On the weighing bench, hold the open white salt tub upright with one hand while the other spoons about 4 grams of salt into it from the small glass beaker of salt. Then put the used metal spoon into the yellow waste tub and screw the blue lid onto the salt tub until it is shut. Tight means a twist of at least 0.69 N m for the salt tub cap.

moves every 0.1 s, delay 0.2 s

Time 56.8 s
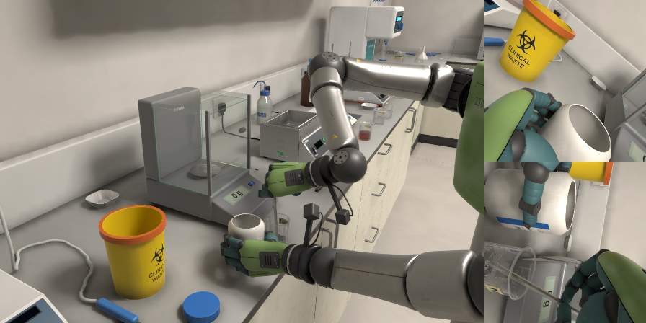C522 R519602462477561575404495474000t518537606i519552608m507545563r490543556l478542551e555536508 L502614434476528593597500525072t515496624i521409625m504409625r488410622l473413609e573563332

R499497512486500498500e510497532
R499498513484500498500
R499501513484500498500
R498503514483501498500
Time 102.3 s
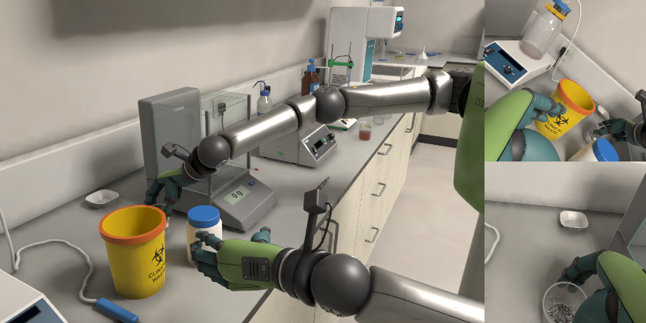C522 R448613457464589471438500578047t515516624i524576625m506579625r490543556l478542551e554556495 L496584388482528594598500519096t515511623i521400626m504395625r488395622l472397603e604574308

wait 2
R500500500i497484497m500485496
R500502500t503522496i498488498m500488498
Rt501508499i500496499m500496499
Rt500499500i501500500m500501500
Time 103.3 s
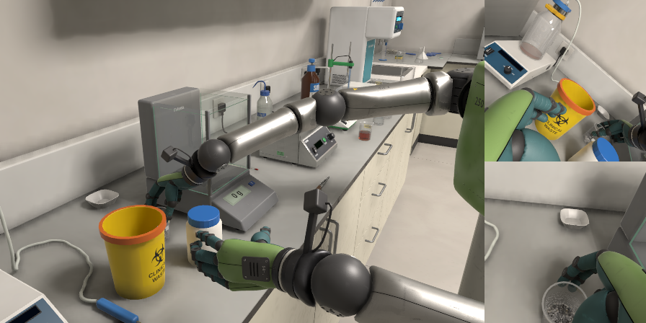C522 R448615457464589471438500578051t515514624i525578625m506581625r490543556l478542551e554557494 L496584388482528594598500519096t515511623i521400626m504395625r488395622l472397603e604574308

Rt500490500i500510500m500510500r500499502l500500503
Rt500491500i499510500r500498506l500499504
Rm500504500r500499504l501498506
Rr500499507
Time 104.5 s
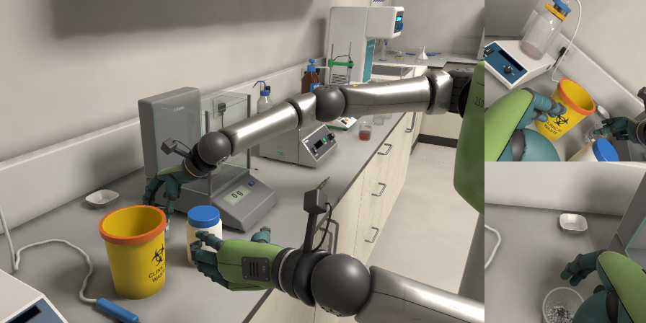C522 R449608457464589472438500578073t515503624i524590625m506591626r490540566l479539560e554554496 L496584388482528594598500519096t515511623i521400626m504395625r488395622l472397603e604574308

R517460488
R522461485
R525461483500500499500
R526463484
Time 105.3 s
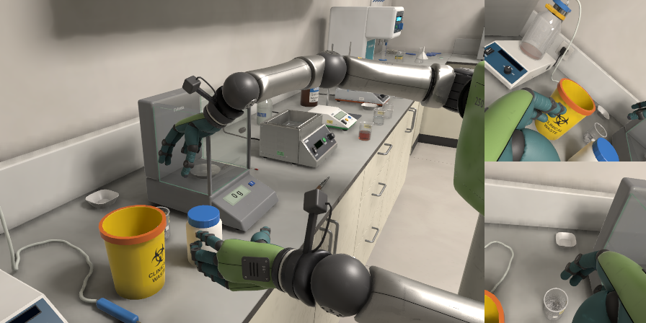C522 R466574446464589472438500578073t515503625i524590625m506591626r490540566l479539560e555533504 L496584388482528594598500519096t515511623i521400626m504395625r488395622l472397603e604574308

R527480489
R518487493
R509493497
R503498499
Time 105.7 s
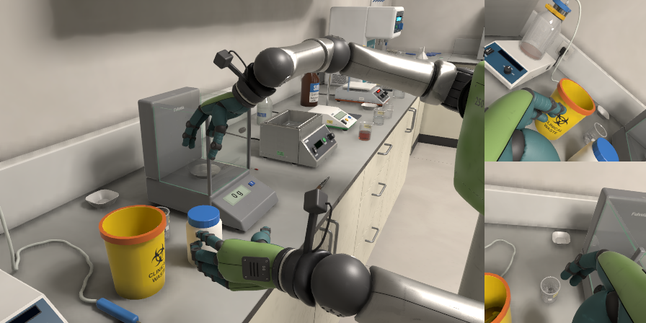C522 R479564441464589472438500578073t515503625i524590625m506591626r490540566l479539560e557525507 L496584388482528594598500519096t515511623i521400626m504395625r488395622l472397603e604574308

hold
hold
hold
hold
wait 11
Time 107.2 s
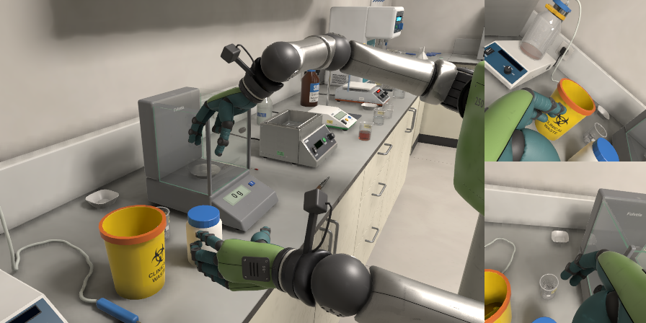C522 R483561439465589472438500578073t515503625i524590625m506591626r490540566l479539560e558524508 L496584388482528594598500519096t515511623i521400626m504395625r488395622l472397603e604574308

done
